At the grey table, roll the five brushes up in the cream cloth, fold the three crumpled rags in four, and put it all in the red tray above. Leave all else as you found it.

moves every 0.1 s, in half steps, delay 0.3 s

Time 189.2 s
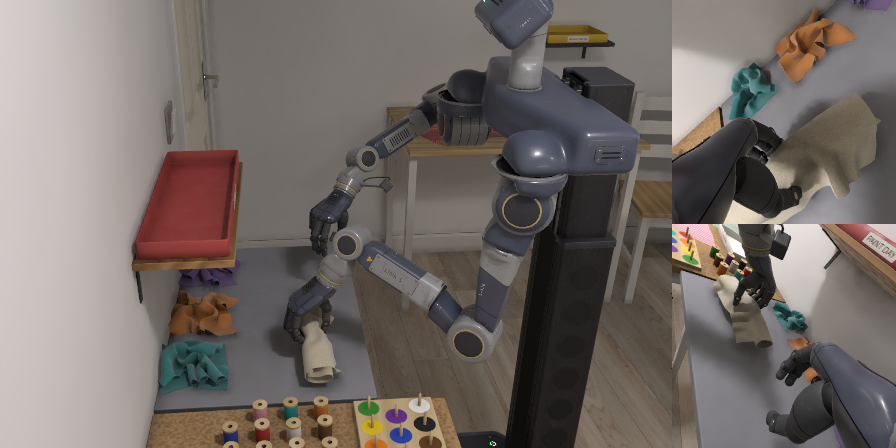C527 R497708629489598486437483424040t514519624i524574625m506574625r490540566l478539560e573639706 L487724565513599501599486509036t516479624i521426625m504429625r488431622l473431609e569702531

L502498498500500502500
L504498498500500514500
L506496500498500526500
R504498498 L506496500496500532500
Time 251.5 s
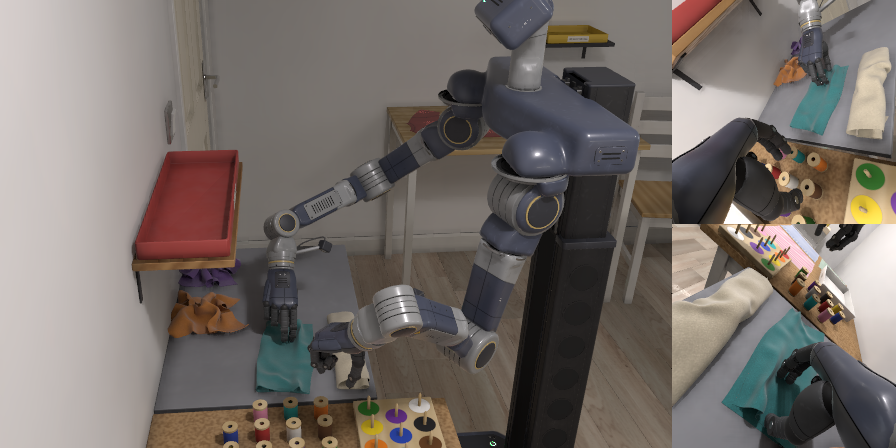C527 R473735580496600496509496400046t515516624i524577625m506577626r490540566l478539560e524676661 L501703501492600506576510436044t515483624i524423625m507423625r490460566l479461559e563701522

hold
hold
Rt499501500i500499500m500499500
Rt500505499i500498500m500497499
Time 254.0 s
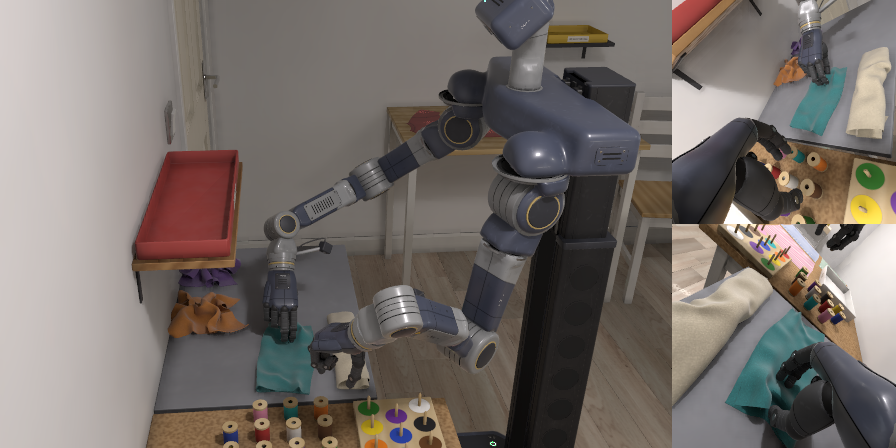C527 R473735579495600496509497400029t515526624i523572625m506570625r490540565l478539559e524676661 L501703501492600506576510436044t515483624i524423625m507423625r490460566l479461559e563701522

R504508496t501507499i500496499m500496499r500500499l501500499
R504506496t501513497i499493499m500494498r500500497l500501498
R504506496t502518495i499491498m500492497r500500497l501500497
R504506496t502514496i499492499m500493498r500500497l501500498
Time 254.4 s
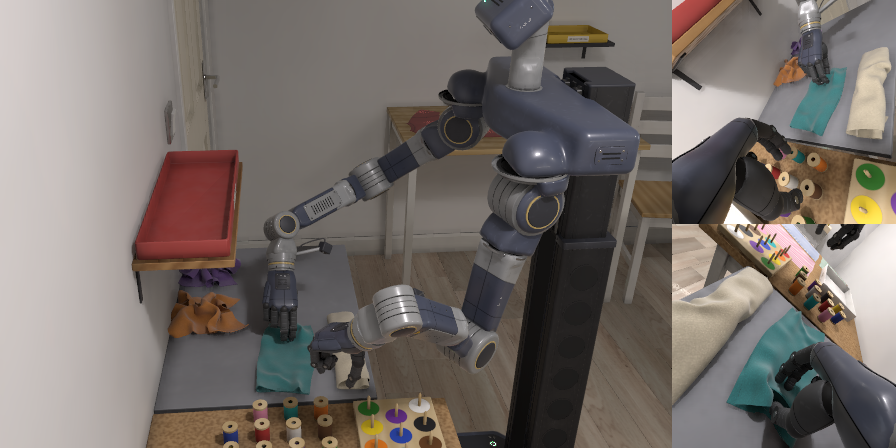C527 R473735579495600496509497400023t515529623i524568625m506567625r490541565l479539558e523676661 L501703502492600506576510436044t515483624i524423625m507423625r490460566l479461559e563701522

Rt501509498i499493499m500495499r500500497l501501498
Rt501507498m499495499l500500498
Rt501508497i499494498m499494498r500500497l500500498
R502504500t501509497i500493498m500493498r500501497l500500498
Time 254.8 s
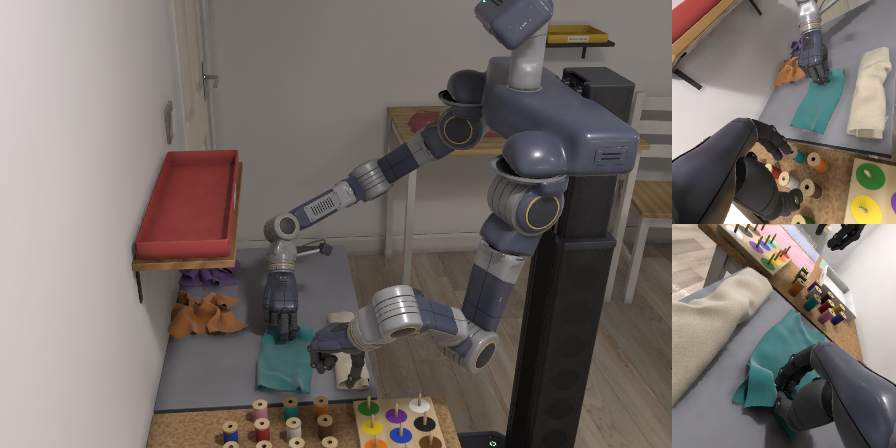C527 R473735578495600496509496400003t516543620i523561624m506560623r490540562l479539556e523676660 L501703501492600506576510436044t515483624i524423625m507423625r490460566l479461559e563701522

Rl500501498
R502504500i499492498
R502504498t500510497i499492498m499493498r500501498l500501499
Rt500510496l500501499
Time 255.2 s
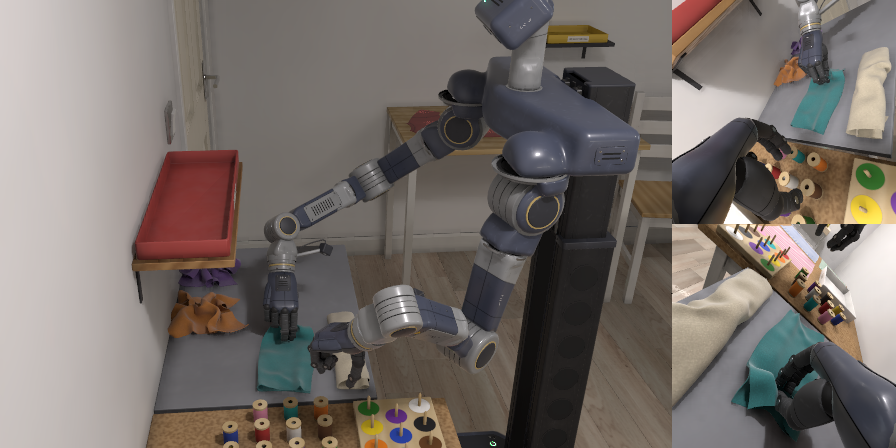C527 R474735578495600495509496401001t517543621i523560624m506558623r490541558l479540553e524676660 L501703501492600506576510436044t515483624i524423625m507423625r490460566l479461559e563701522

Rt500511496i499492498r499501499
Ri499491497m500493497r499501499
R502506500t500512495
R502506498m500493497
Rr500501500
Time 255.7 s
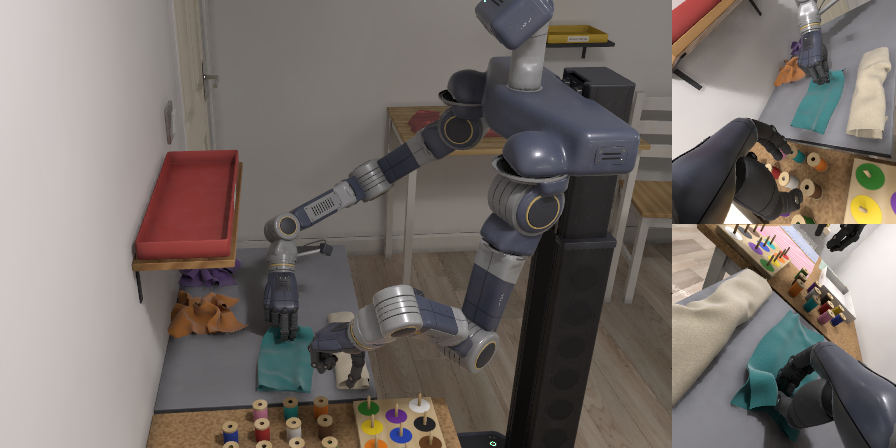C527 R474735577495600495509496401000t517543621i523559625m506557624r490542556l478541551e523676660 L501703501492600506576510436044t515483624i524423625m507423625r490460566l479461559e563701522

hold
hold
Rm499493497
hold
Ri498491497
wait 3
R500500500
R500492500
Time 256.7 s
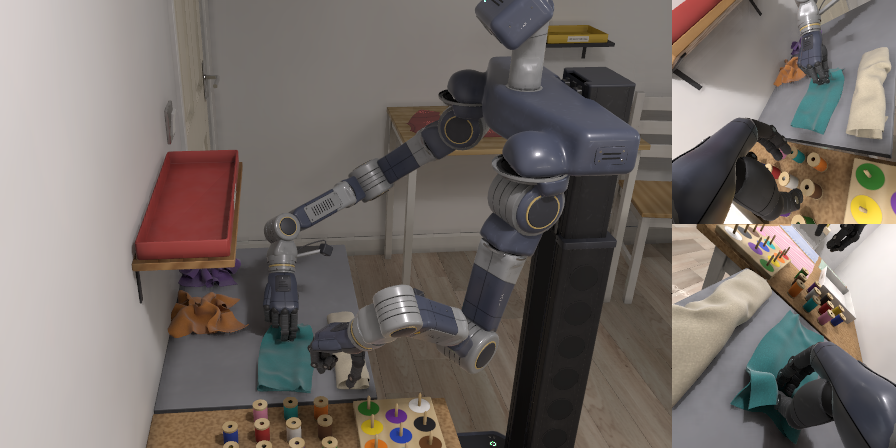C527 R474735577495600495509496401000t517543621i523559625m506556624r490543556l478542551e523676660 L501703501492600506576510436044t515483624i524423625m507423625r490460566l479461559e563701522

R502488500t500513495
R502484500
R504484498m500493497
R502484498i499490497
R502484500 L502500500
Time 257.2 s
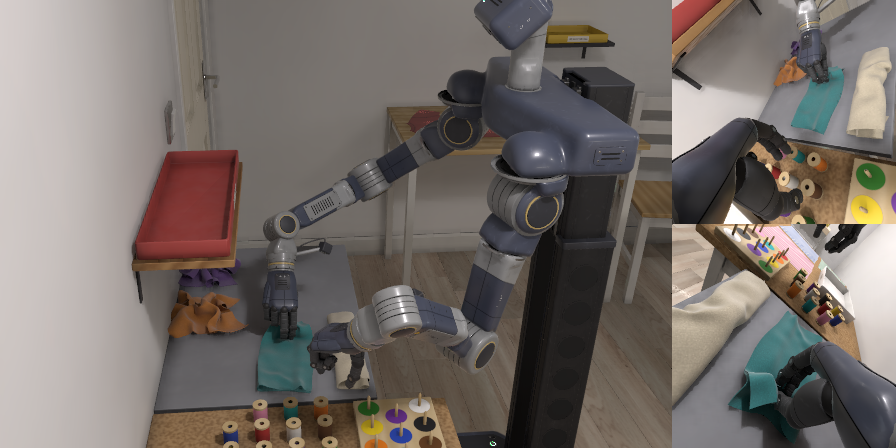C527 R474734577496600496509496400000t517543622i523559625m506556624r490543556l478542551e523676660 L501703501493600506576510436044t515483624i524423625m507423625r490460566l479461559e563701522

R502484500
R502484500t500514494
R502484500i498490496m500492496
hold
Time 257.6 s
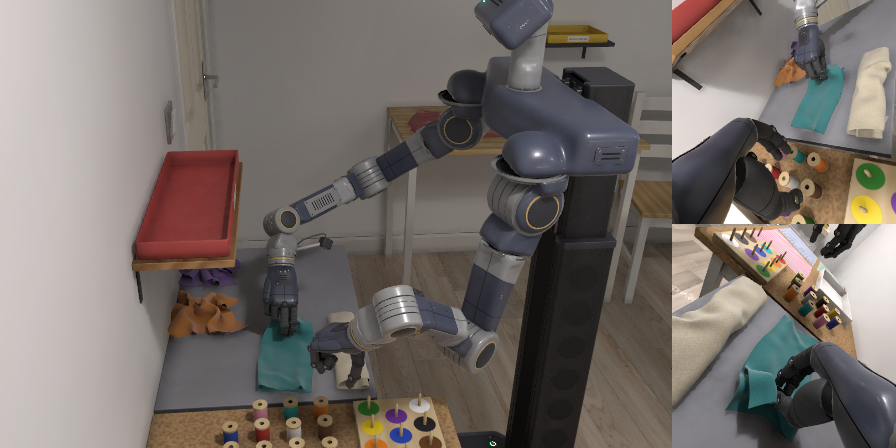C527 R474730576496600496509496400000t517543622i523558625m506556624r490543556l478542551e522674661 L501703501492600506576510436044t515483624i524423625m507423625r490460566l479461559e563701522

hold
hold
R502486496500500502500
R504474492498500504500
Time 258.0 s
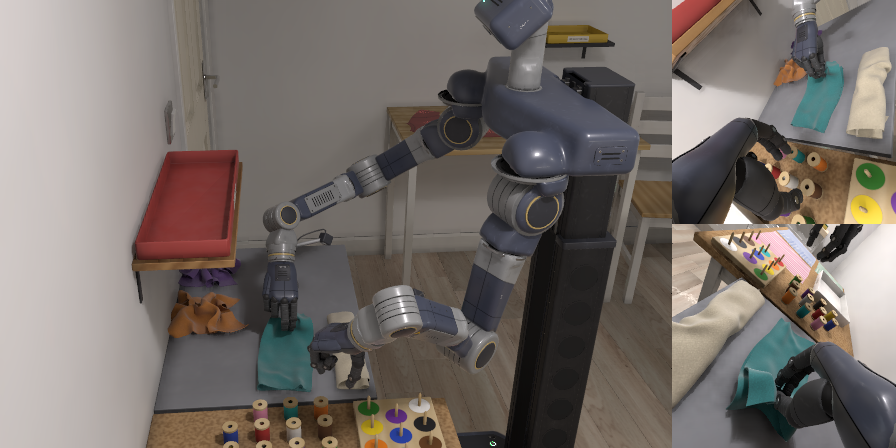C527 R474728576496600496509496400000t518543622i523559625m507555624r490543556l478542551e522674661 L501703501492600506576510436044t515483624i524423625m507423625r490460566l479461559e563701522

R504470490498500506500e494488506
R506470490498500506500e492488506
R506470490498500504500e494490504
R506472490498500504500
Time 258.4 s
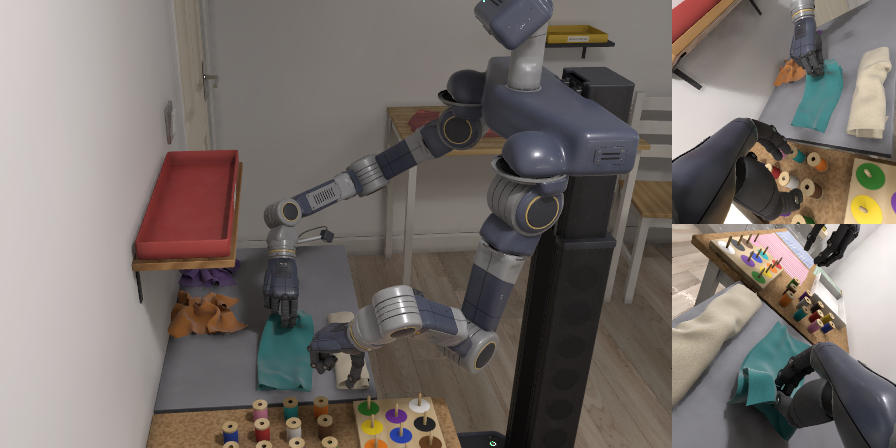C527 R474724575493600495509496401000t518543622i523559625m507555624r490543556l478542551e521672662 L501703501492600506576510436044t515483624i524423625m507423625r490460566l479461559e563701522

R504470490496500504500
R504470490496500504500
R504470492498500504500
R504474492498500504500
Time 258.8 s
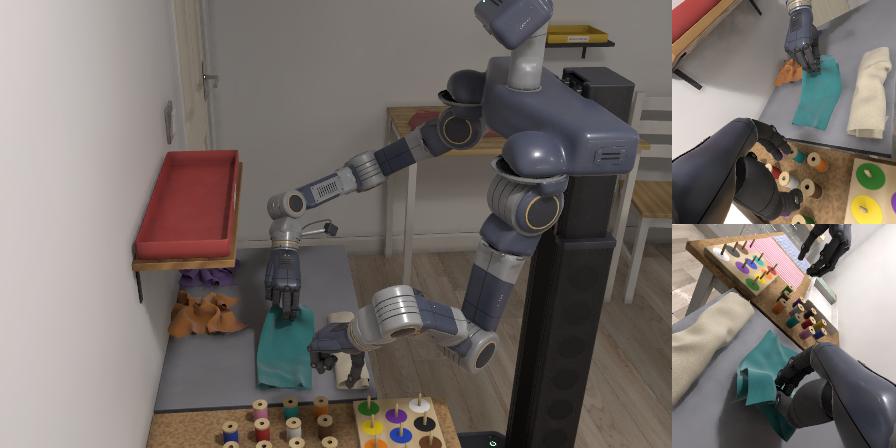C527 R475718573490599494509495401000t517543622i523559625m507555624r490543556l478542551e521671663 L501703501492600506576510436044t515483624i524423625m507423625r490460566l479461559e563701522

R504482494
hold
hold
hold
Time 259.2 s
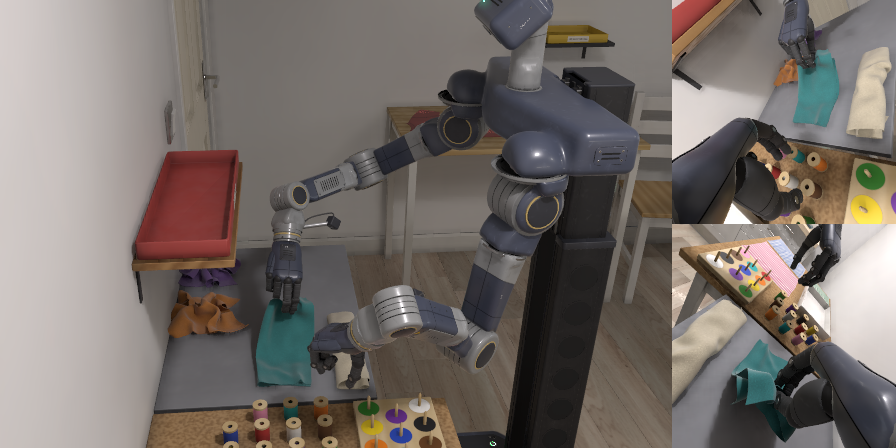C527 R475712571487599492509493401000t517543622i523559625m507555624r490543556l478542551e520670663 L501703501492600506576510436044t515483624i524423625m507423625r490460566l479461559e563701522

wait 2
R504482494500500502500
R504466488
R506458486500500502500e482478498
R504458486500500504500e482476498
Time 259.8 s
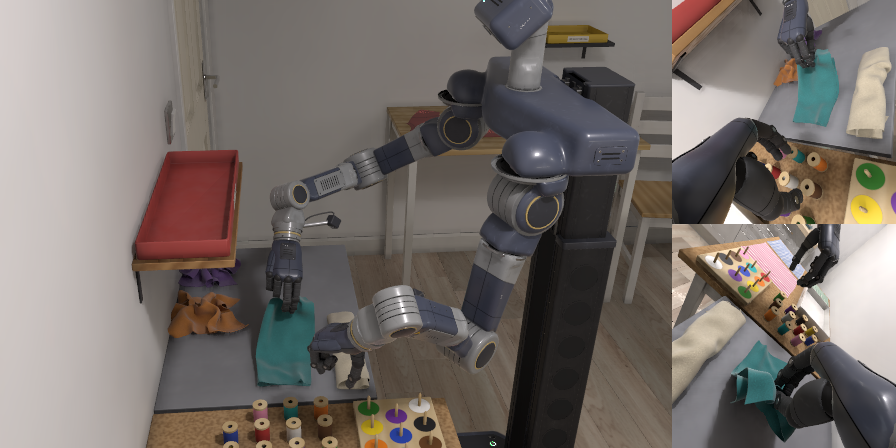C527 R475711570487599492509493401000t517543622i523559625m507555624r490543556l478542551e520669663 L501703501492600506576510436044t515483624i524423625m507423625r490460566l479461559e563701522

R504460486
R504460488
R506460488500502502500
R506462490
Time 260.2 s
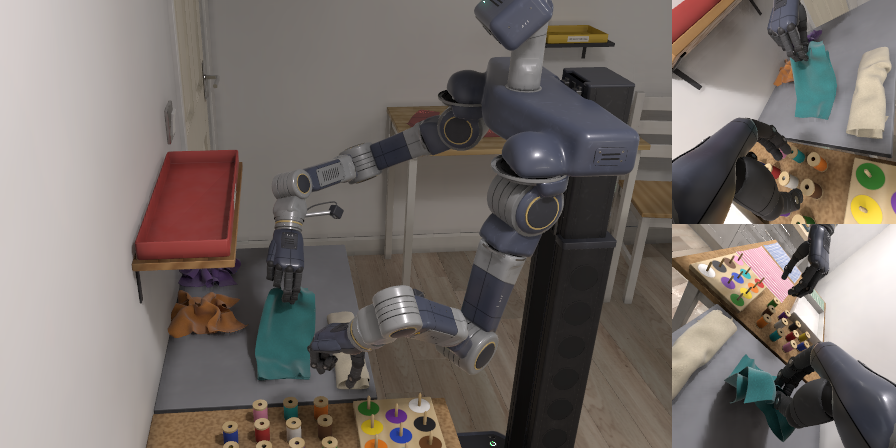C527 R475703567485599492510493401000t517543622i523559625m507555624r490543556l478542551e517666663 L501703501492600506576510436044t515483624i524423625m507423625r490460566l479461559e563701522

R504462492500500502500
R502464494
R502466496
R504468498e490480500
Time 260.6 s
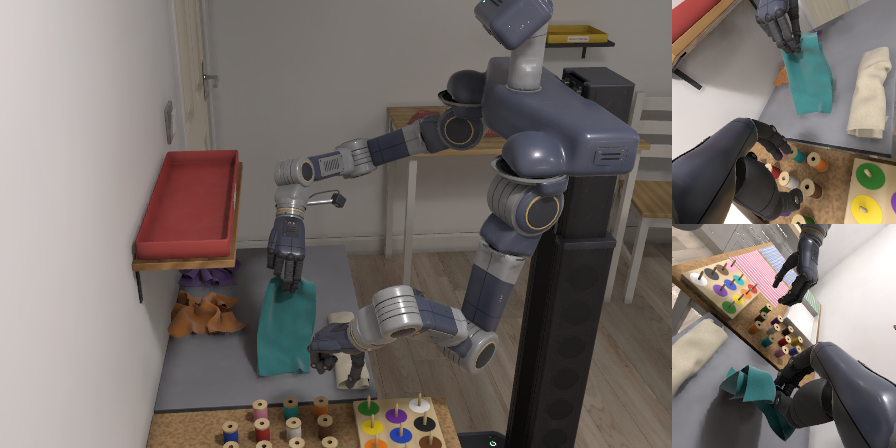C527 R476694565484598492509493401000t517543622i523559625m507555624r490543556l478542551e513661662 L501703501492600506576510436044t515483624i524423625m507423625r490460566l479461559e563701522

R504468498e490478500
R502468498
R502468498
R502470498
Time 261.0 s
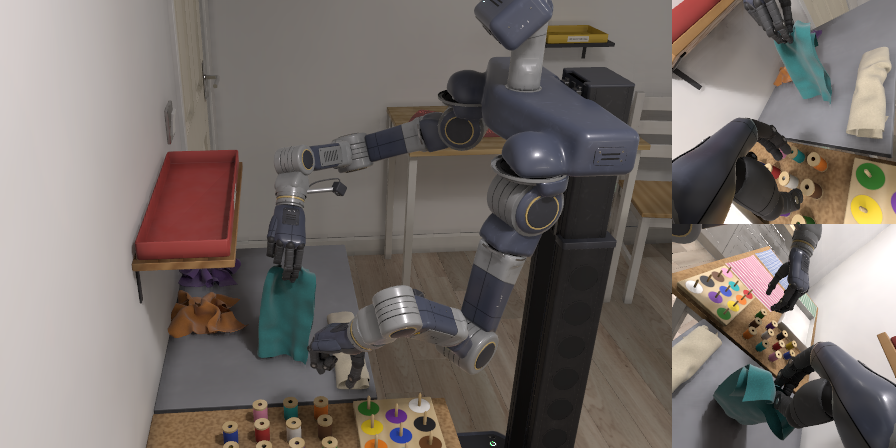C527 R476686564484598492509493401000t517543622i523559625m507555624r490543556l478542551e511657661 L501703501492600506576510436044t515483624i524423625m507423625r490460566l479461559e563701522

R502482498
R502494500
hold
hold
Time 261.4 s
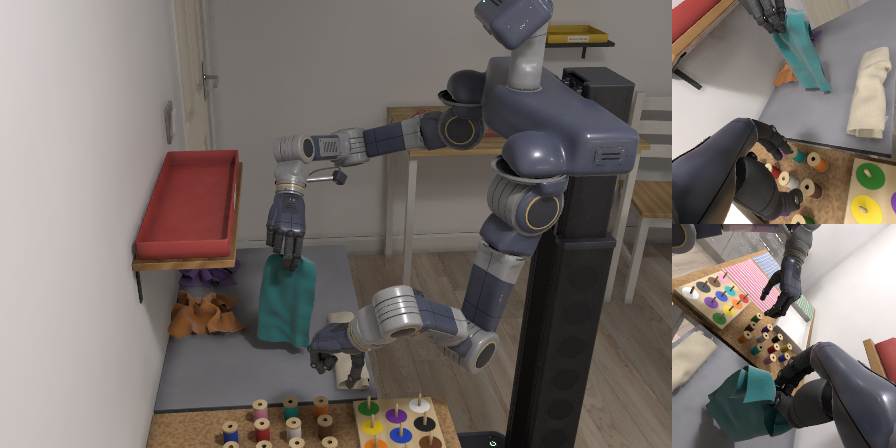C527 R476681563484598492509493401000t517543622i523559625m507555624r490543556l478542551e510654661 L501703501492600506576510436044t515483624i524423625m507423625r490460566l479461559e563701522

hold
hold
R502500508
R502502516
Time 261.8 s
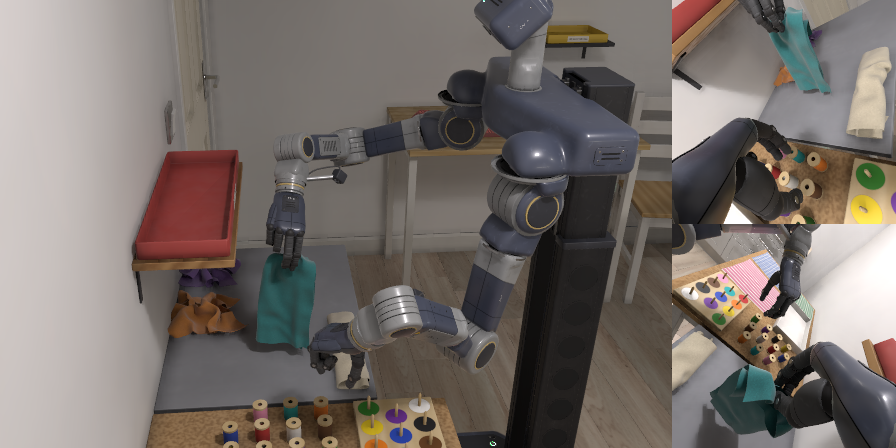C527 R476681563484598492509493401000t517543622i523559625m507555624r490543556l478542551e510654660 L501703501492600506576510436044t515483624i524423625m507423625r490460566l479461559e563701522

R500504520
R500504520
R502504516
R502504510
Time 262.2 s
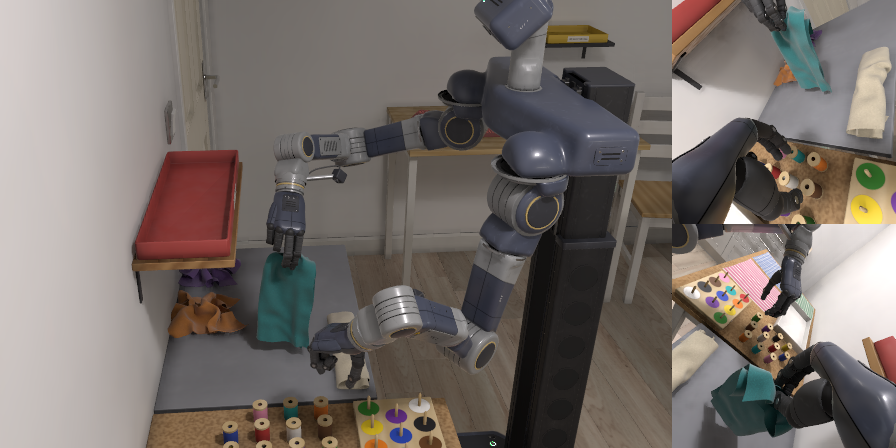C527 R476681565484598492509493401000t517543622i523559625m507555624r490543556l478542551e510654662 L501703501492600506576510436044t515483624i524423625m507423625r490460566l479461559e563701522

R502506502
R502508494
R504510486
R504510482
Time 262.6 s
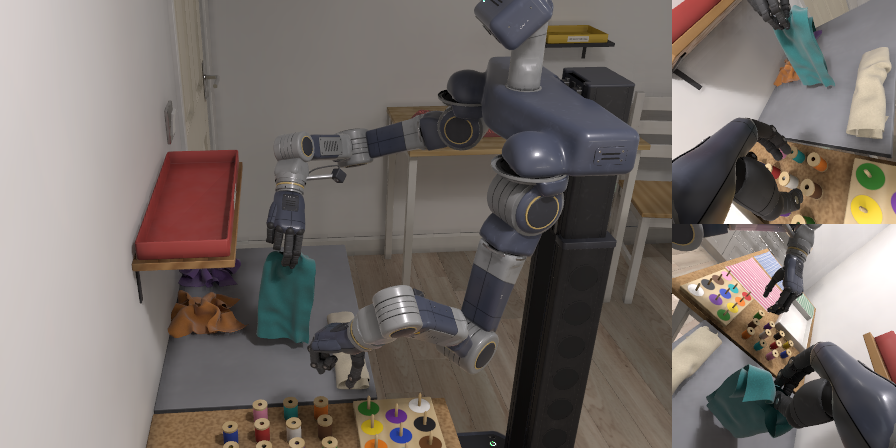C527 R476683568484598492509493401000t517543622i523559625m507555624r490543556l478542551e512656664 L501703501492600506576510436044t515483624i524423625m507423625r490460566l479461559e563701522

R504510480e494498488
R504510480e494498488
R504512480e494502488
R504514480
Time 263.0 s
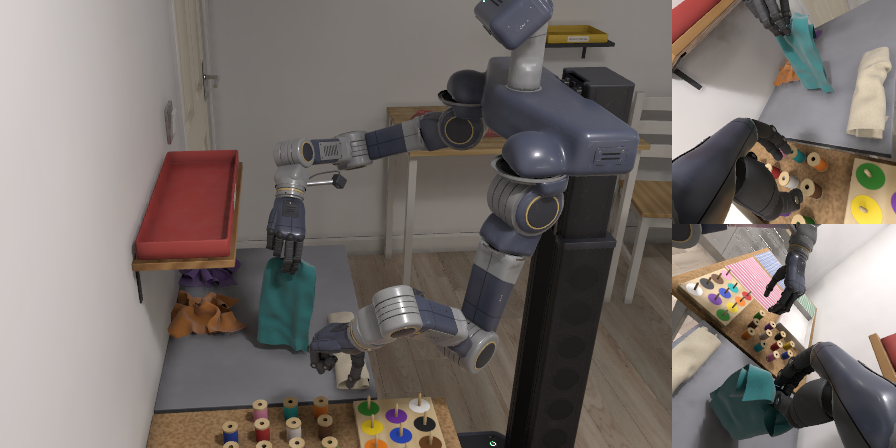C527 R476685565484598492509493401000t517543622i523559625m507555624r490543556l478542551e512657662 L501703501492600506576510436044t515483624i524423625m507423625r490460566l479461559e563701522

R504516478
R504518476
R504522474
R504522472
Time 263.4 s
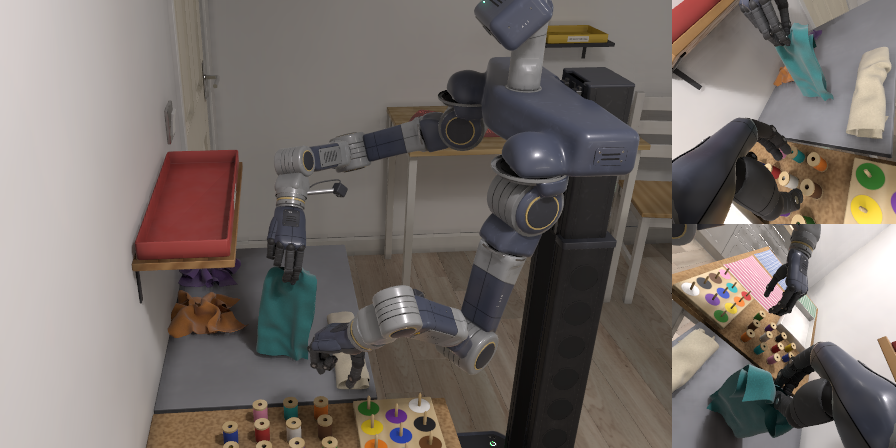C527 R477688560484598492509493401000t517543622i523559625m507555624r490543556l478542551e510657659 L501703501492600506576510436044t515483624i524423625m507423625r490460566l479461559e563701522

R506524472
R506524474
R504522474
R504522474
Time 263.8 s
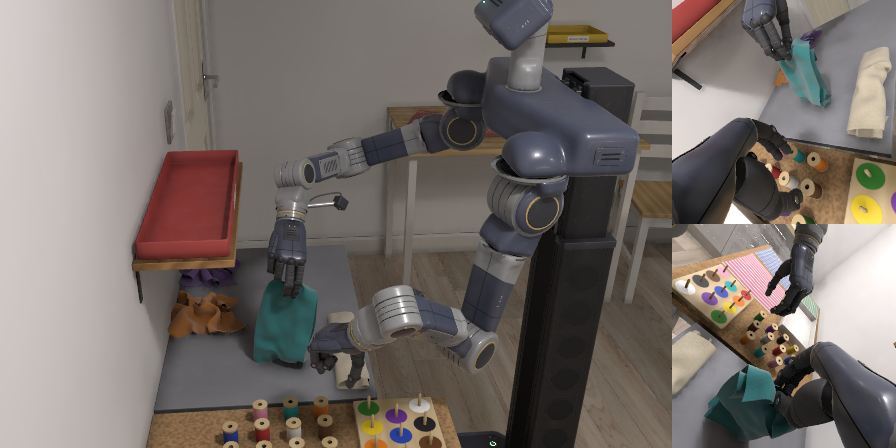C527 R477693554484598492509493401000t517543622i523559625m507555624r490543556l478542551e509659655 L501703501492600506576510436044t515483624i524423625m507423625r490460566l479461559e563701522

R504522476500500498500
R504522478
R504522480502500498500e494498478
R504522480502500496500
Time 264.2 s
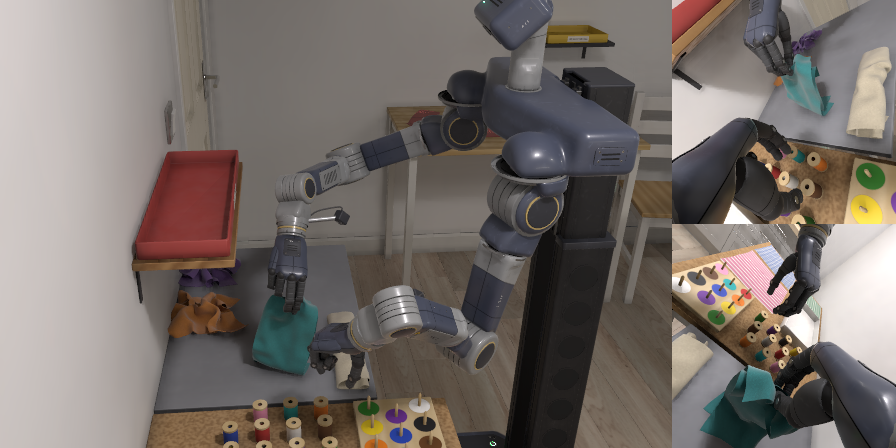C527 R478699548485598492509494401000t517543622i523559625m507555624r490543556l478542551e508661648 L501703501492600506576510436044t515483624i524423625m507423625r490460566l479461559e563701522

R502520480502500496500
R504520480502500496500
R504520482502500496500
R504520482
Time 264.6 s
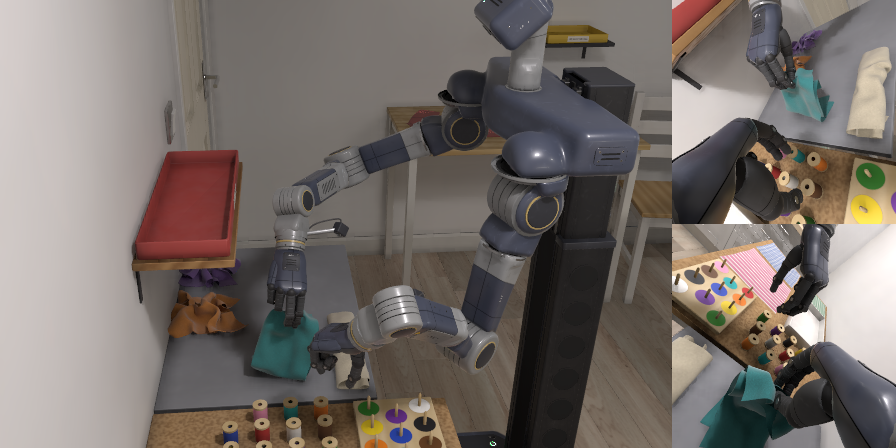C527 R478704543487599494509495401000t517543622i523559625m507555624r490543556l478542551e508661643 L501703501492600506576510436044t515483624i524423625m507423625r490460566l479461559e563701522

R504518484502500498500
R502518488
R502516488
R504514490
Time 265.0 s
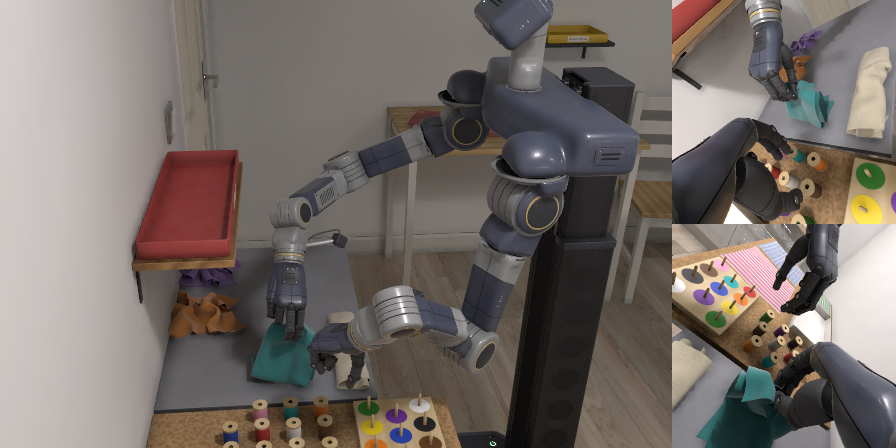C527 R479709539489599495509496400000t517543622i523559625m507555624r490543556l478542551e507662640 L501703501492600506576510436044t515483624i524423625m507423625r490460566l479461559e563701522

R504508496
R502502500
hold
hold
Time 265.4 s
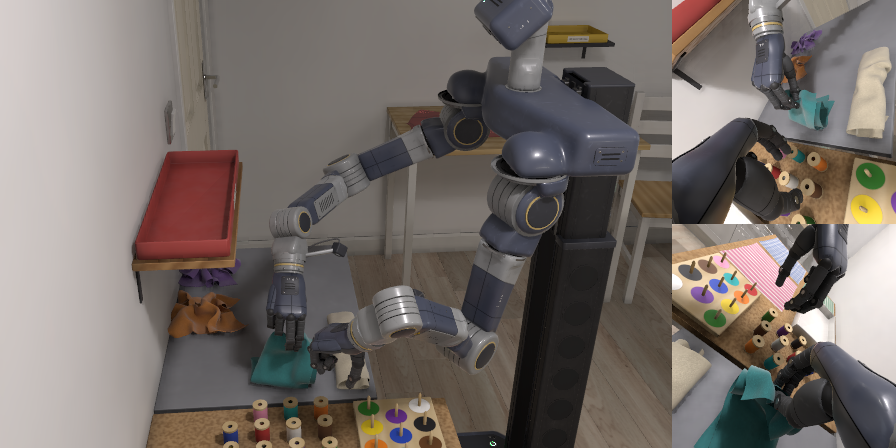C527 R479712537490599496509497400000t517543622i523559625m507555624r490543556l478542551e508664636 L501703501492600506576510436044t515483624i524423625m507423625r490460566l479461559e563701522

hold
hold
hold
R502498502
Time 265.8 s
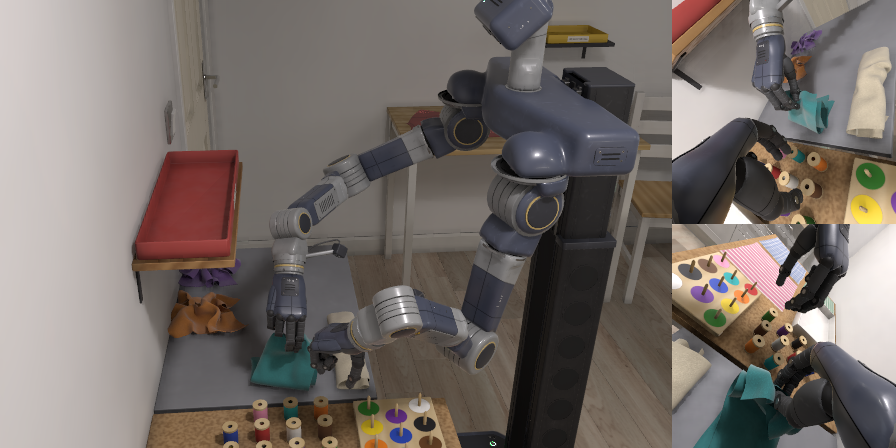C527 R479712536490599496509497400000t517543622i523559625m507555624r490543556l478542551e508664636 L501703501492600506576510436044t515483624i524423625m507423625r490460566l479461559e563701522

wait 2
R502498502
R502494506
R500480518500500496500
R498466530500498494500
R496460534500498492500e494482522
R496462534500500492500
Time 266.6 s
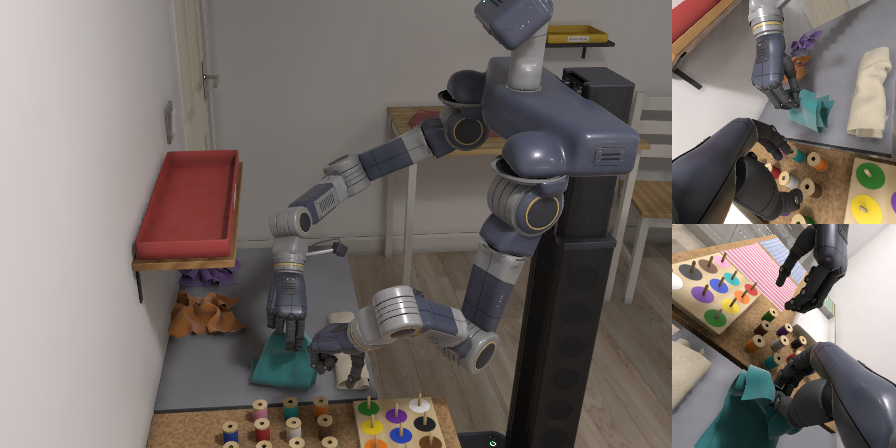C527 R479711538491600496509497400000t517543622i523559625m507555624r490543556l478542551e508663637 L501703501492600506576510436044t515483624i524423625m507423625r490460566l479461559e563701522

R496464534502500492500
R496462534502500492500
R496460534500500492500
R496462532500500494500
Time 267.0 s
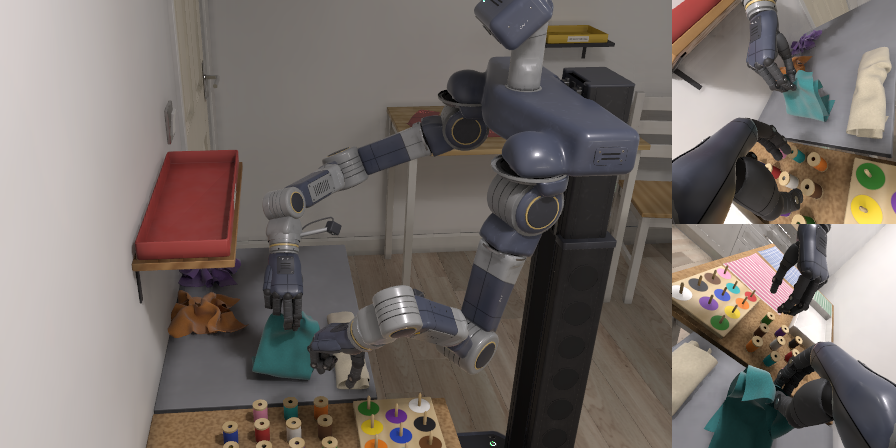C527 R478703544496600496509496401000t518543622i523559625m507555624r490543556l478542551e507661641 L501703501492600506576510436044t515483624i524423625m507423625r490460566l479461559e563701522

R496464532502500494500
R498466532502500494500
R498470534500500496500e500486522
R498474534e500486522
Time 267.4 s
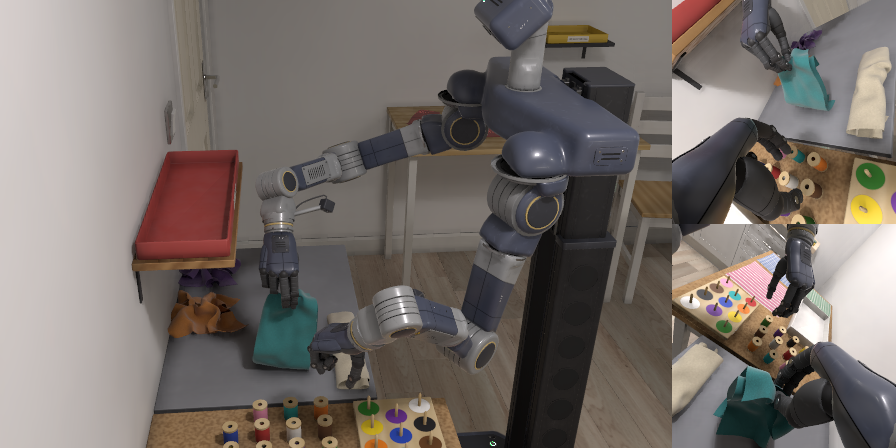C527 R477695552501600496509496400000t518543622i523559625m507555624r490543556l478542551e506658646 L501703501492600506576510436044t515483624i524423625m507423625r490460566l479461559e563701522

R498476534
R498478532
R498478532
R498478532
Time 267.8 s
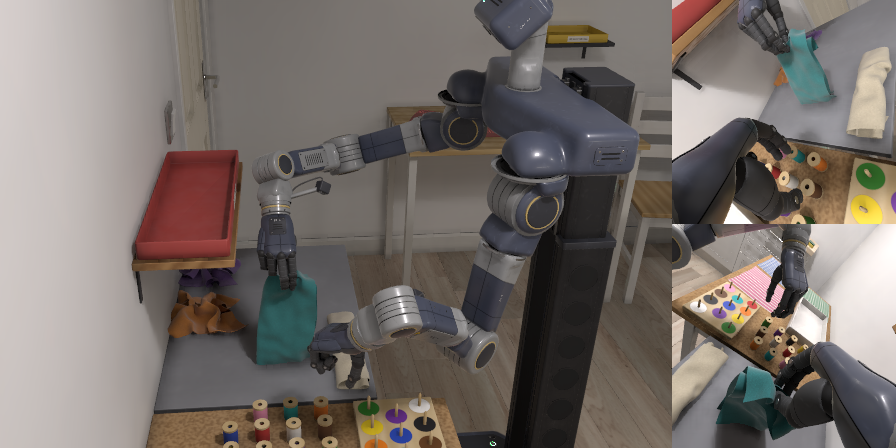C527 R476688560504600497509496400000t518543622i523559625m507555624r490543556l478542551e507655652 L501703501492600506576510436044t515483624i524423625m507423625r490460566l479461559e563701522

R498478532
R498478532
R498478532
R498480528
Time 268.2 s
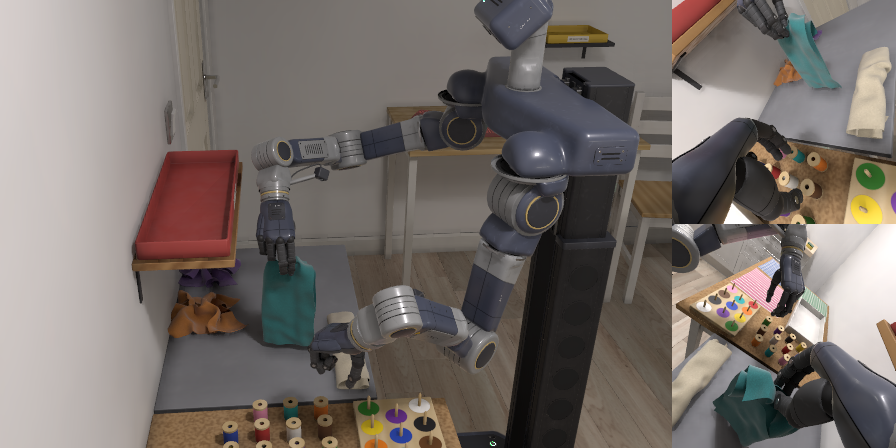C527 R475684566503600497509496400000t518543622i523559625m507555624r490543556l478542551e508654655 L501703501492600506576510436044t515483624i524423625m507423625r490460566l479461559e563701522

R500488516
hold
hold
hold
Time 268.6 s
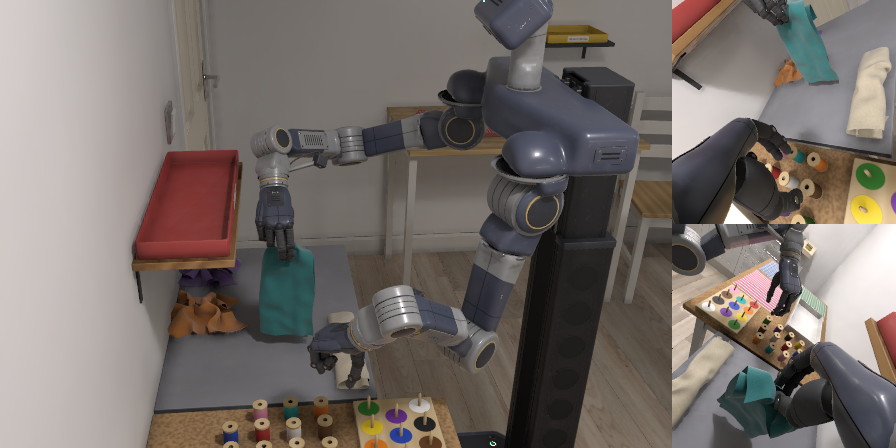C527 R474680572503600496509496400000t518543622i523559625m507555624r490543556l478542551e509653659 L501703501492600506576510436044t515483624i524423625m507423625r490460566l479461559e563701522

hold
hold
hold
R500502506e500494504
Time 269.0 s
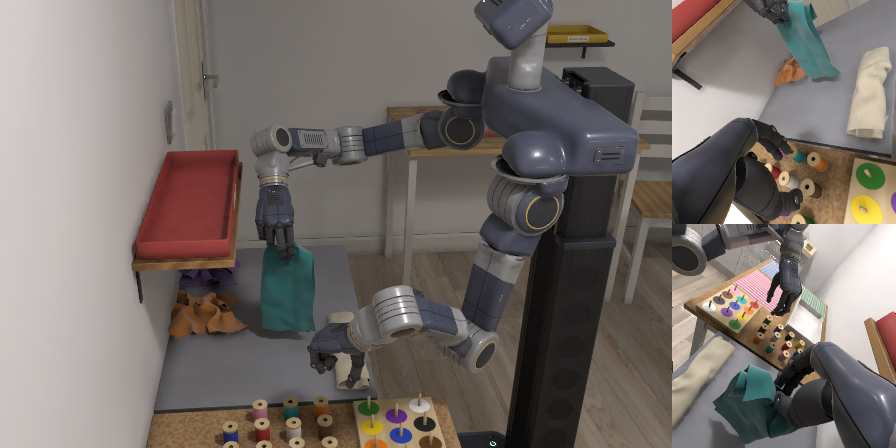C527 R474680572504600497509496400000t518543622i523559625m507555624r490543556l478542551e509653660 L501703501492600506576510436044t515483624i524423625m507423625r490460566l479461559e563701522

R498504512
R496504514
R498506514
R498506510
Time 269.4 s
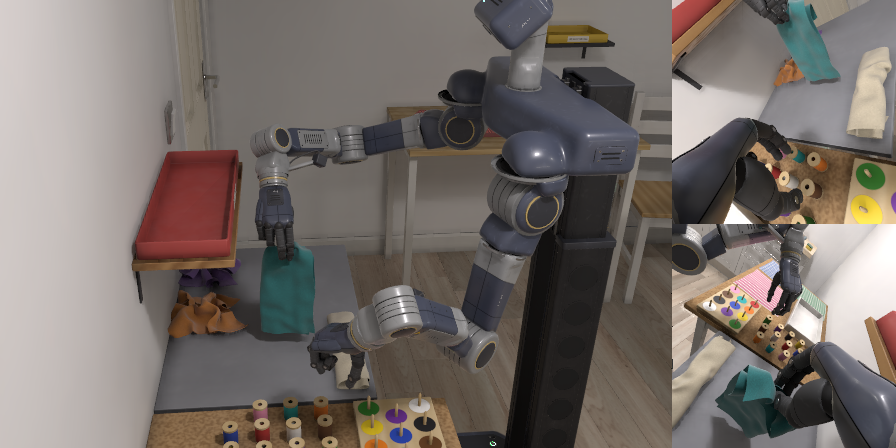C527 R474681573503600497509496400000t518543622i523559625m507555624r490543556l478542551e509652661 L501703501492600506576510436044t515483624i524423625m507423625r490460566l479461559e563701522

R500508504
R500508494
R502508486
R504510480
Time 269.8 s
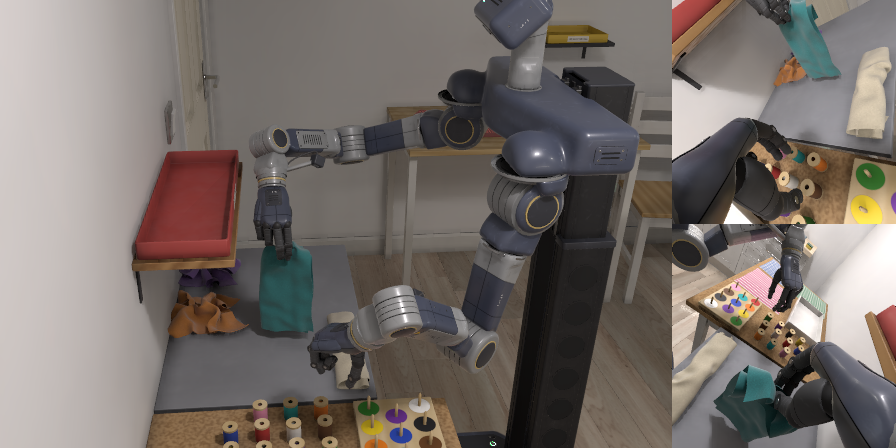C527 R473682575504600497509496400000t518543622i523559625m507555624r490543556l478542551e510653661 L501703501492600506576510436044t515483624i524423625m507423625r490460566l479461559e563701522

R506510474
R506508472
R504510474
R504512474
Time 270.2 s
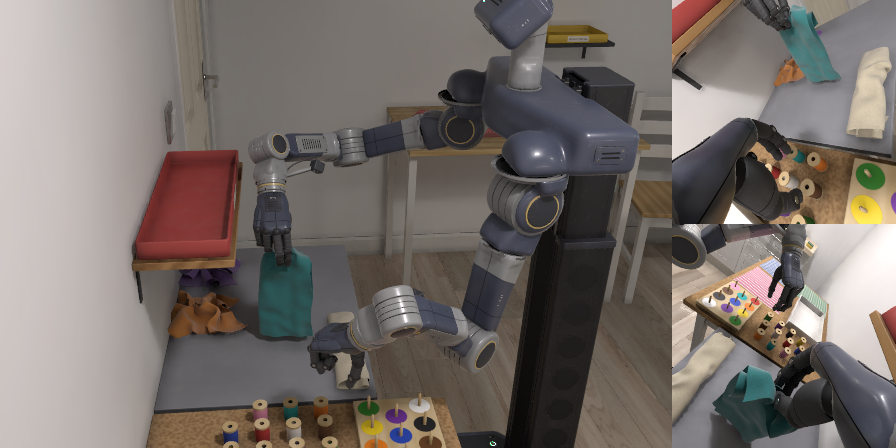C527 R473685571504600497509496400000t518543622i523559625m507555624r490543556l478542551e509654658 L501703501492600506576510436044t515483624i524423625m507423625r490460566l479461559e563701522

R504512472
R506514470
R506518470e492500480
R504520470
